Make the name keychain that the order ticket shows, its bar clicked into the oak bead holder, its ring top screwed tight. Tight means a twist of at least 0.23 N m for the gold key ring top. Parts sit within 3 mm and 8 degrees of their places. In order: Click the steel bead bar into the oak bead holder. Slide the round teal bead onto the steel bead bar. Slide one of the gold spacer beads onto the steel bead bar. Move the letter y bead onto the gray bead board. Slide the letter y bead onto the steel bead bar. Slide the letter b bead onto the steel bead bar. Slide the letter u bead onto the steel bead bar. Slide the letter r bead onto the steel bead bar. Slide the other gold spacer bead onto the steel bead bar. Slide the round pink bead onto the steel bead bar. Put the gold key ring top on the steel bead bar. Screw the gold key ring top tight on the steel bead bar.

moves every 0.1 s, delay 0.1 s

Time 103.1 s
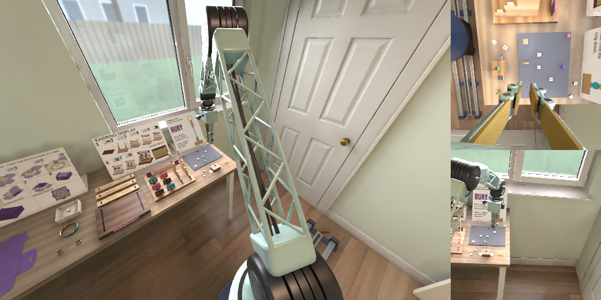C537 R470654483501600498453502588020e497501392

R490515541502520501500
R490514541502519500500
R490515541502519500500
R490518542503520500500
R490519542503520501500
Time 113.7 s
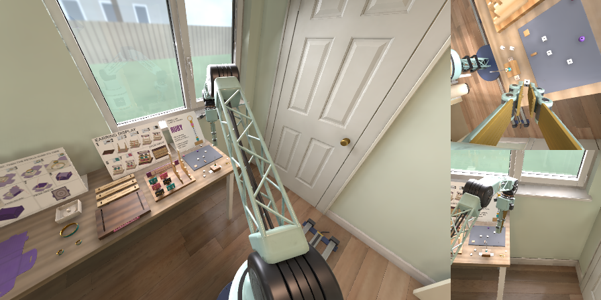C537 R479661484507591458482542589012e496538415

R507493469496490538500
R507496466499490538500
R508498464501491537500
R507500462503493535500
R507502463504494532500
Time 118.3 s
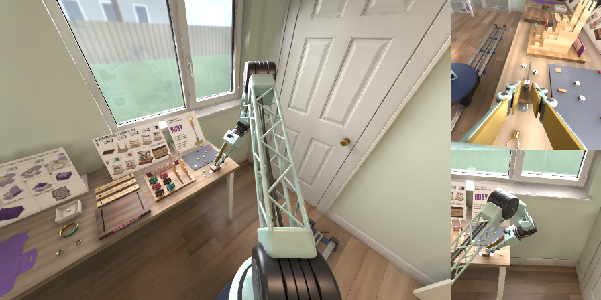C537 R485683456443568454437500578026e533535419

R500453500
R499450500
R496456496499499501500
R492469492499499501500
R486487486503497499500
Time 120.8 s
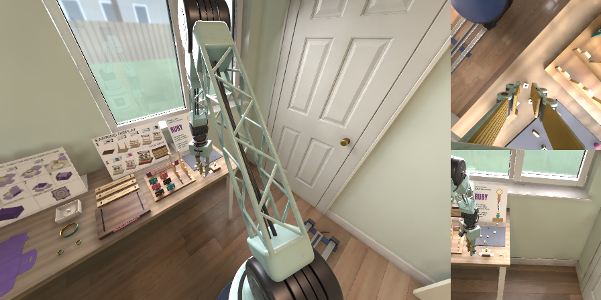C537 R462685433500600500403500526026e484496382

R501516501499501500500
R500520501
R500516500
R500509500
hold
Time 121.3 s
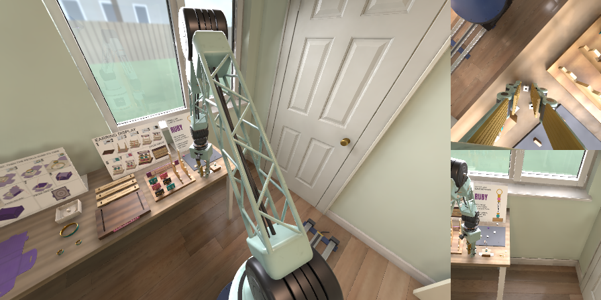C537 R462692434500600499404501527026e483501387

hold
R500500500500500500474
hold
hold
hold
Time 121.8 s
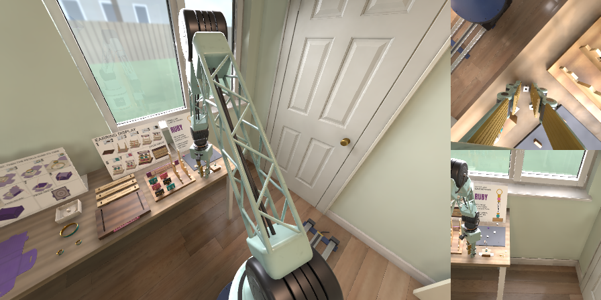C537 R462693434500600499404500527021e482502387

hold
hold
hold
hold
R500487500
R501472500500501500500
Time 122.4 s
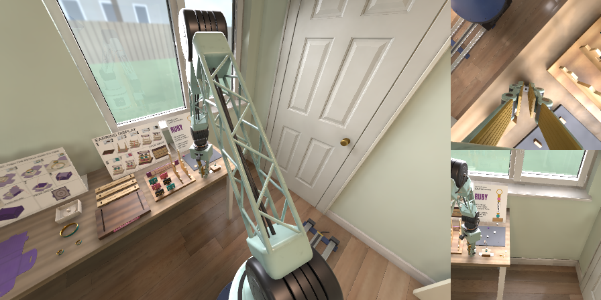C537 R462692433500600499404500527012e483502387

R502458501500507500500
R504456504500514500500
R506458507499517500500
R509462509499518500500
R512467513499518499500
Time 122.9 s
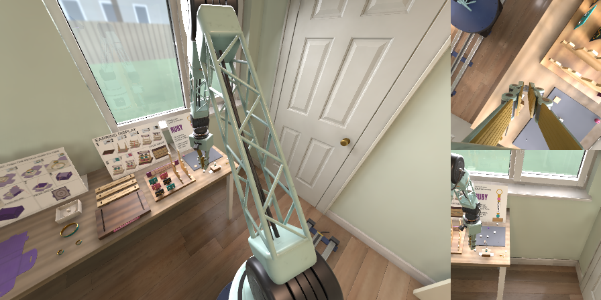C537 R464672436499600501411499545012e488489377

R515470516499518499500
R519476521500518499500
R523481525500518500500
R524486526500516500500
R524490525500513500500
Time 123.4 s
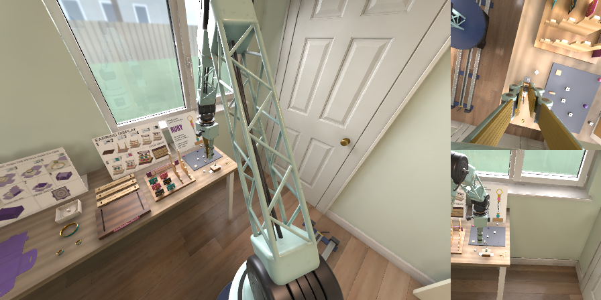C537 R473658446499600500430500571012e497483373

R517500519501508499500
R511507511
R504507505
R502502502501500499500
hold
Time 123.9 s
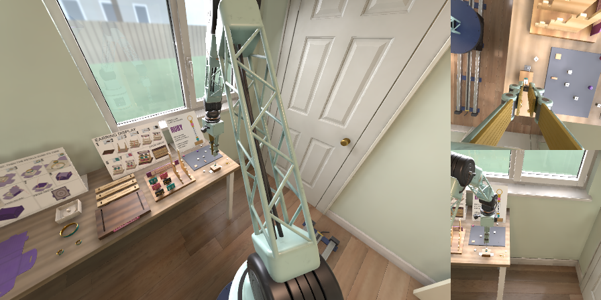C537 R480658452500600500437500578012e502485377

hold
R500505500
R501510500
R501515500
R500518500
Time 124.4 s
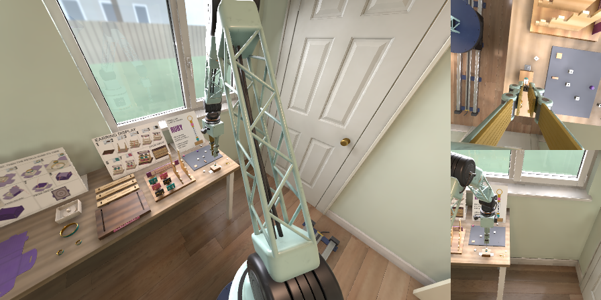C537 R480661453500600500437500578012e502486378

R500525500
R500532500
R500531500
R500522500
R500511500
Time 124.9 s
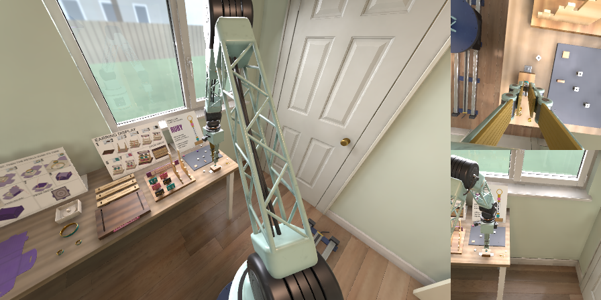C537 R480675453500600499437501578012e500494386

hold
R500500499
hold
R500500500499500500514
hold
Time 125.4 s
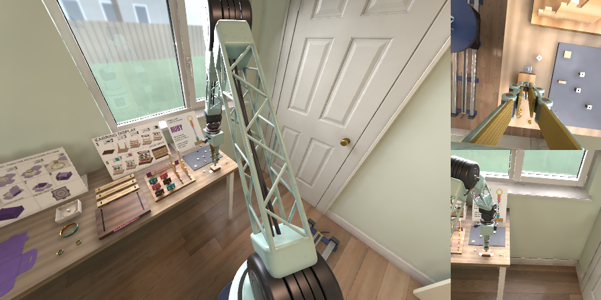C537 R480676452500600500437500578012e499495387

hold
hold
hold
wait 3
R500485500
R500469500
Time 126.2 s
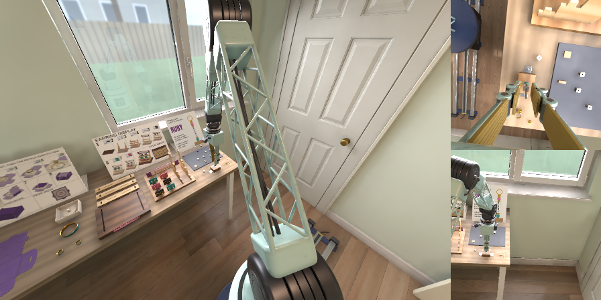C537 R480676453500600499437501578026e499496387

R499457499
R497460499
R491472498500502500500
R485485495500505500500
R478504493499511500500
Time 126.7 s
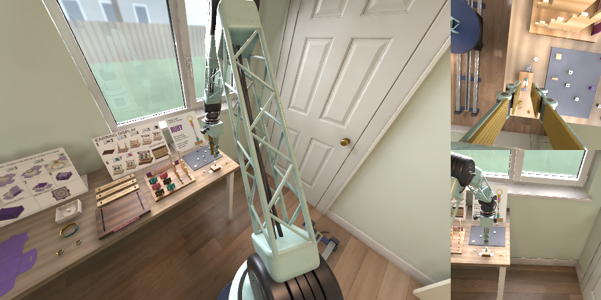C537 R479659452500600500438499578026e501485377

R475515491499516500500
R476522492499519500500
R479522492500520500500
R482523494500520500500
R484525494500520501500
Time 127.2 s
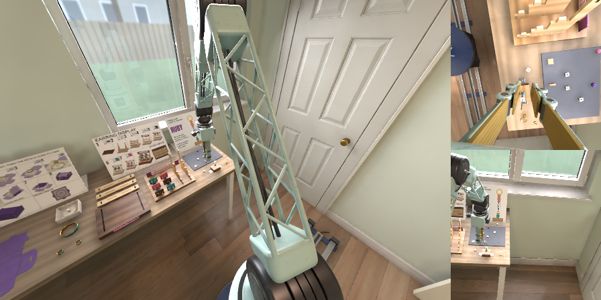C537 R467665448501600500462501593026e493489378

R485528495501519501500
R488530495501519501500
R491532497501515501500
R495530498500509500500
R498519499500504500500
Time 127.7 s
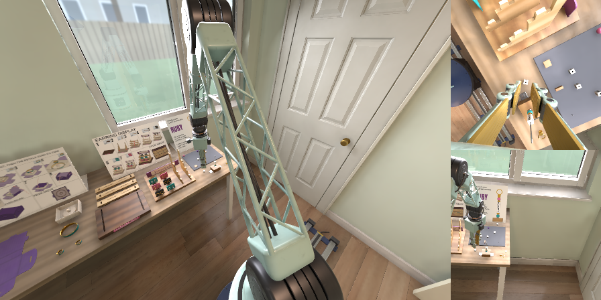C537 R460680446500600500495500600026e486498385

hold
hold
hold
R501508500500500501500
R501516500500501501500
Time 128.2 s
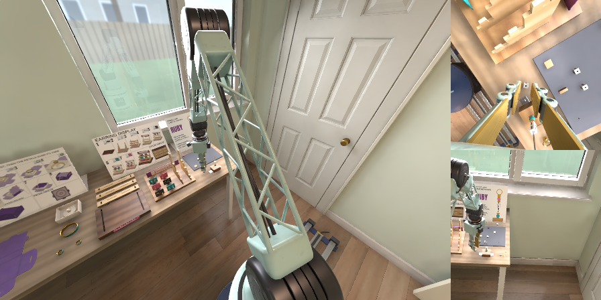C537 R460685445501600500499500600026e484501387

R501520500
R500516500
R500509500
hold
hold
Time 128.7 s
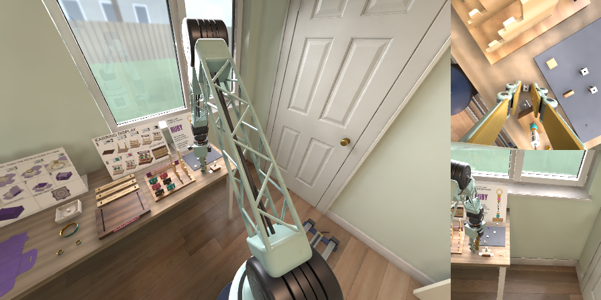C537 R460693445500600499500501600026e483506391

hold
R500500500500500500474
hold
hold
hold
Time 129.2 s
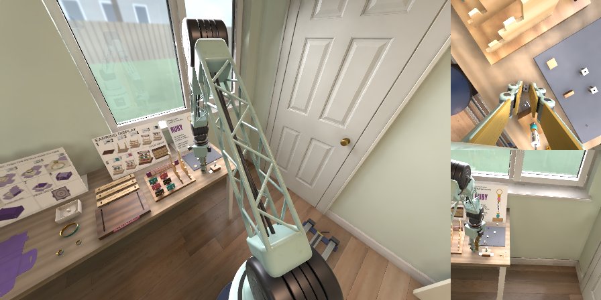C537 R460693445500600500500500600012e483506391

hold
hold
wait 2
R500486500
R500471500500498500500
R502459500500491500500
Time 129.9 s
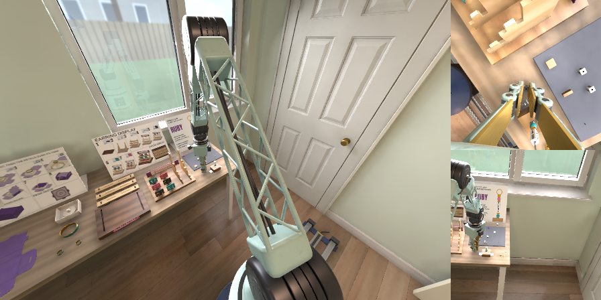C537 R460689445500600500499500600012e484505389

R504459502500485500500
R506462503499482500500
R508465504499481500500
R511471505499481499500
R515473505499481499500
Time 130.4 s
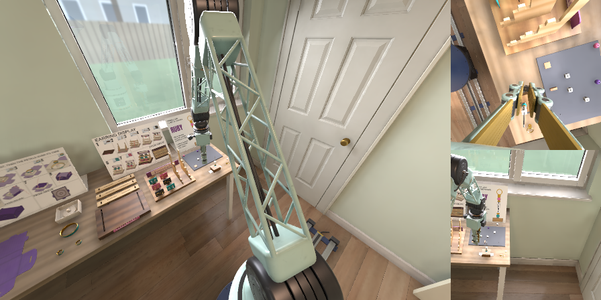C537 R463669446499600501471499596012e490492380

R520475507499481499500
R524479508500482499500
R527483510500483499500
R528487510500486499500
R523495508499491499500
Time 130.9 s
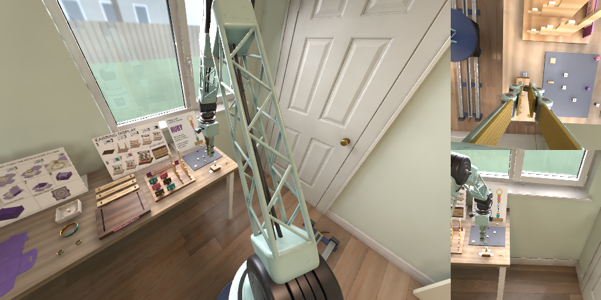C537 R474658451500600500442499581012e498485376

R515503505500496499500
R507505503
R502503501
hold
R500500500500500500500
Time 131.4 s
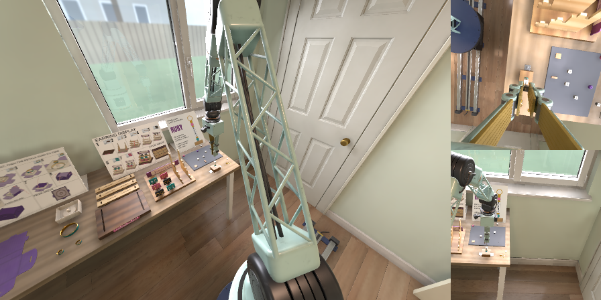C537 R480658453500600500437500578012e502485377

R500500500
hold
R500501500
R500504500
R500508500
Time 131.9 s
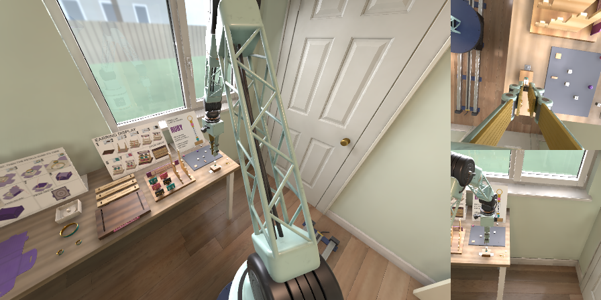C537 R480658453500600500437500578012e502485377

R500511500
R501514500
R500520500
R500526501
R500525500
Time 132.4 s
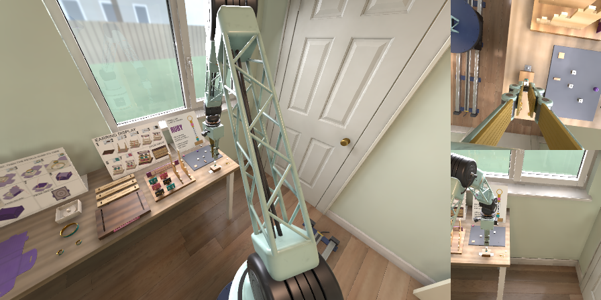C537 R480666453500600500437500578012e501489381

R500519500
R500509499
hold
hold
hold
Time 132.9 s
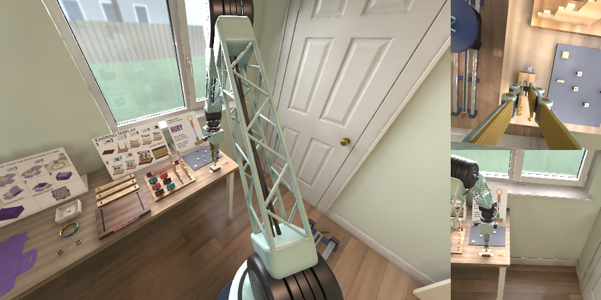C537 R480673453500600500437500578012e500493385

R500500500500500500514
R500500500
hold
hold
hold
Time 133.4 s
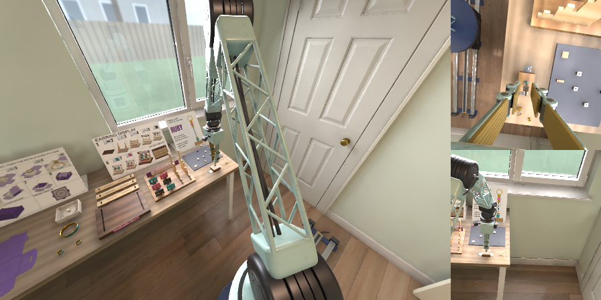C537 R480673453500600500437500578026e500493385

hold
R500487500
R500473501
R499465503
R497468507499501500500
R492476516499505500500
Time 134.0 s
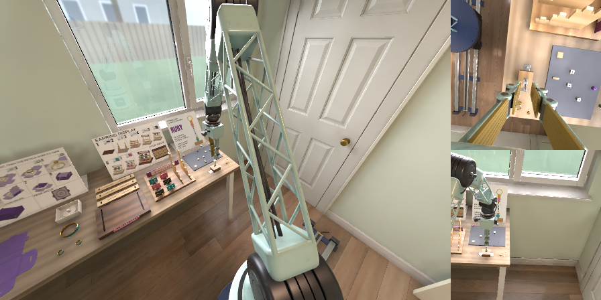C537 R480662453500600501437499578026e501488380

R486483527499511500500
R480494539499518500500
R477502546500525500500
R476508549500530500500
R475511549501533500500
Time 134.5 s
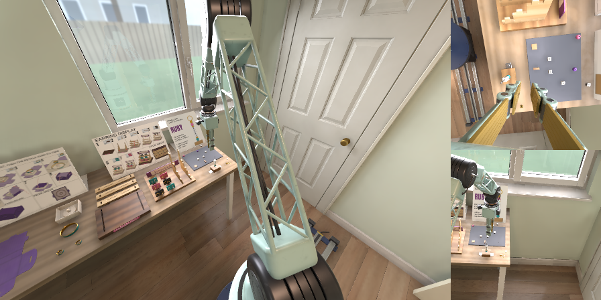C537 R471657470500600499463501593026e498493384

R475512549502534500500
R476513548502535500500
R477513548502536500500
R477515547503537501500
R476515546503536501500
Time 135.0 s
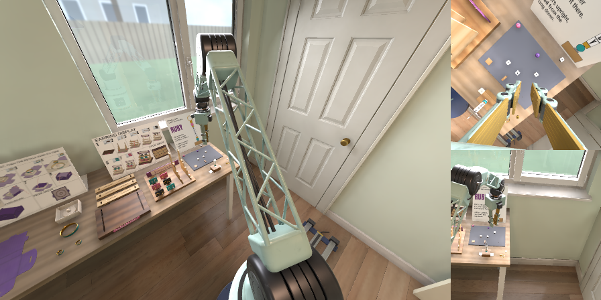C537 R459662495501600497525503597026e491514400

R476517547503535501500
R476521547503534500500
R478525545503532500500
R480532539503528501500
R484537532503524501500
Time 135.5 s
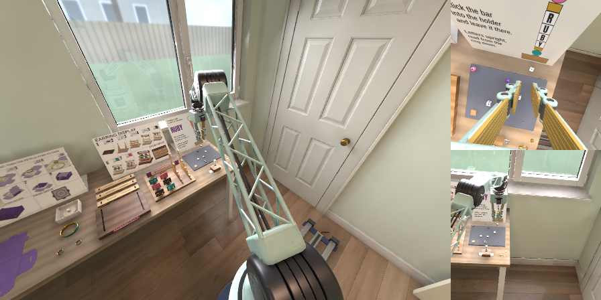C537 R448671518501600498576501565026e484543414

R490536520503516501500
R495530510503509501500
R499519504
R499507501
hold
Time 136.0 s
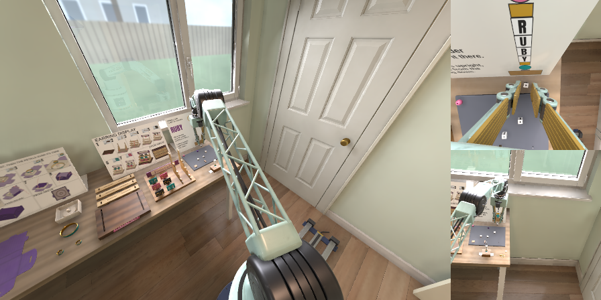C537 R444685525500600499587500548026e481563420

hold
R500508500
R500515501
R500519500
R500517500500501500500
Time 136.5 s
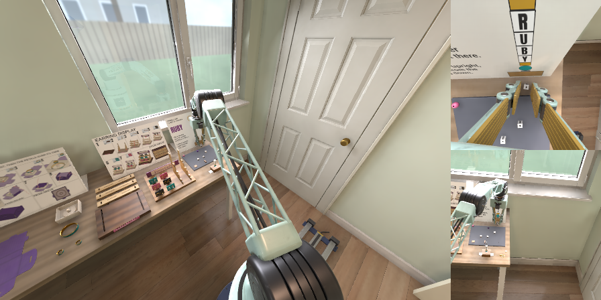C537 R444689525500600500587500549026e481563420

R500510500
hold
hold
R500499500500500500474
R500500500
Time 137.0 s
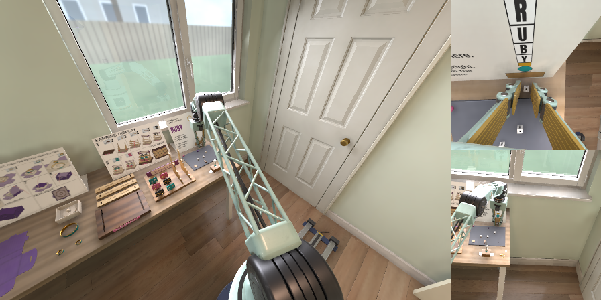C537 R444693525500600500588500548026e480566421

hold
hold
hold
hold
hold
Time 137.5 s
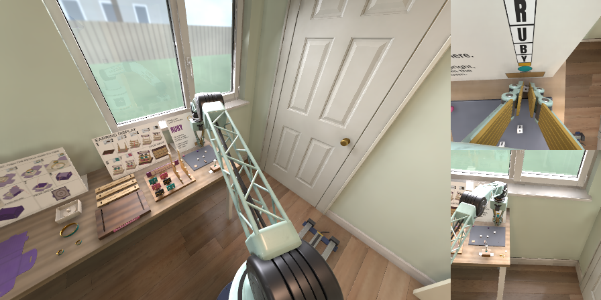C537 R444693525500600500588500548012e480566421

hold
R501486500
R501471498
R503454494500499500500
R506451487500498500500
R511451478499497500500
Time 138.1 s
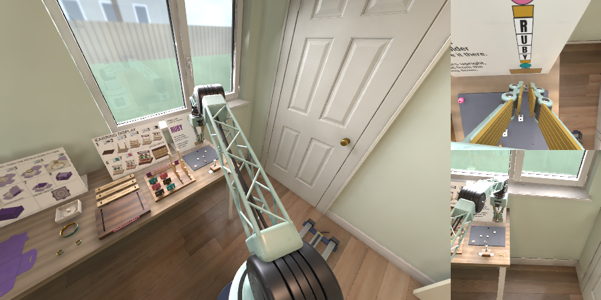C537 R445680523500600501587500549012e481557418

R515454470499497500500
R519464462498497499500
R521472455497497499500
R523481451497496499500
R524486450497496499500
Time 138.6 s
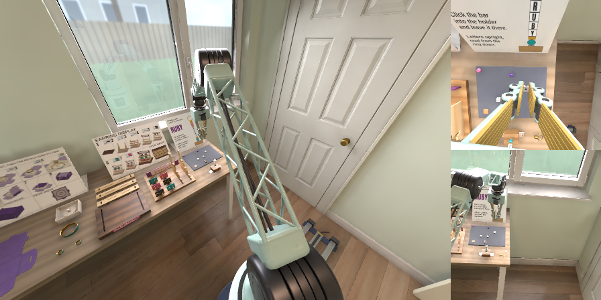C537 R454661505499600503585499553012e487524405

R525490449497496499500
R525491449497497499500
R525492449497497499500
R525492449497497499500
R525494449497496499500
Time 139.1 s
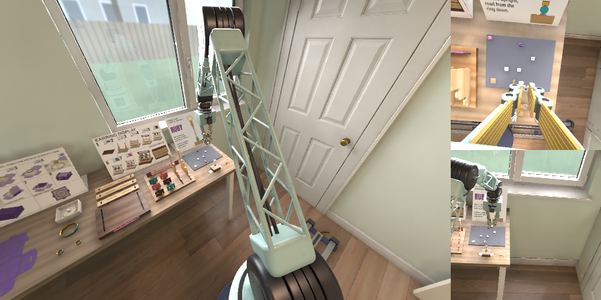C537 R467655479499600503581499559012e495500390

R525496449497497499500
R523500453497497498500
R521504458
R514510470497499499500
R509514482
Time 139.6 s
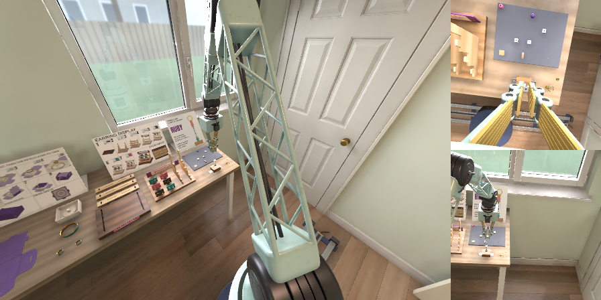C537 R479655455500600502578499562012e501485377

R504511493
hold
hold
hold
hold
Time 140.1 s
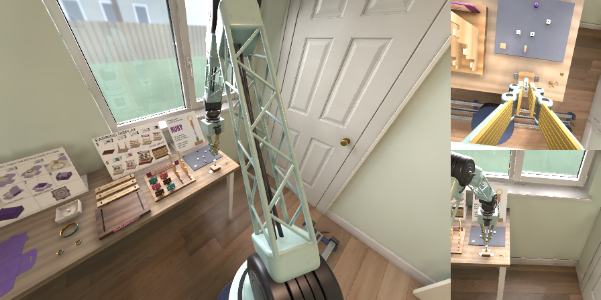C537 R480658452500600500578500563012e502485377

hold
R500505500
R500510500
R500516500500499500500
R500519500
R500522501
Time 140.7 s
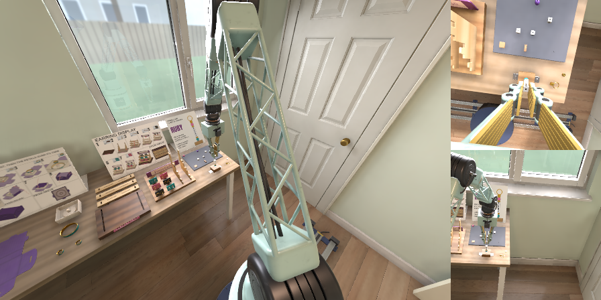C537 R480663452500600499578500563012e501487379

R500521501
R500513500
R500504500501500500500
hold
hold
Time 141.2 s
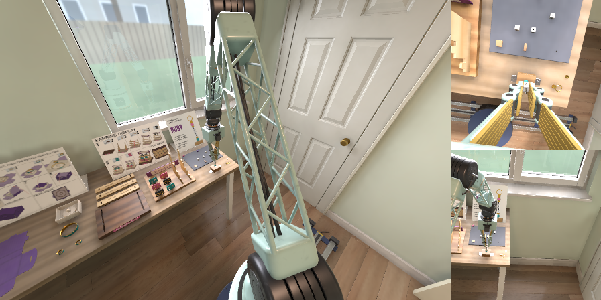C537 R480670453500600500577500563012e500492384

R500500499500500500514
hold
R500500500
hold
hold
